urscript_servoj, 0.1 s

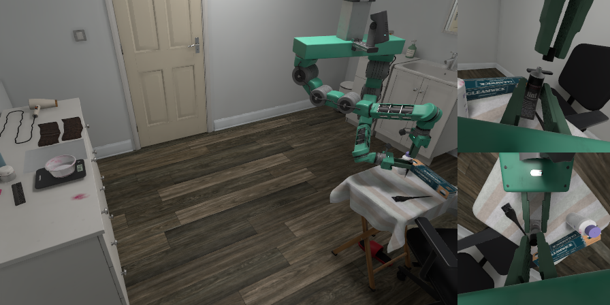R joints -35 51 28 26 132 132 -84, 543 148 869, 0 0 -100, -94 33 0, 13. L joints -34 -6 54 34 55 109 64, 546 162 816, 56 83 -1, 83 -56 1, 27. Torso joints 249. Base. Camera 1577 -1003 1704, -82 16 -55, 19 98 0
servoj([-0.6147, 0.8864, 0.4860, 0.4512, 2.2998, 2.3024, -1.4629]) # right
rq_move(222) # right
servoj([-0.5876, -0.1035, 0.9400, 0.5900, 0.9620, 1.9063, 1.1117]) # left
rq_move(188) # left
set_torso([0.249])
set_base([0.000, 0.000, 0.0000])

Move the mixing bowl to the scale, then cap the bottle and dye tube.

servoj([-0.6169, 0.8793, 0.4890, 0.4562, 2.3020, 2.3018, -1.4606]) # right
rq_move(236) # right
servoj([-0.5889, -0.1025, 0.9347, 0.5875, 0.9545, 1.9001, 1.1154]) # left
rq_move(198) # left
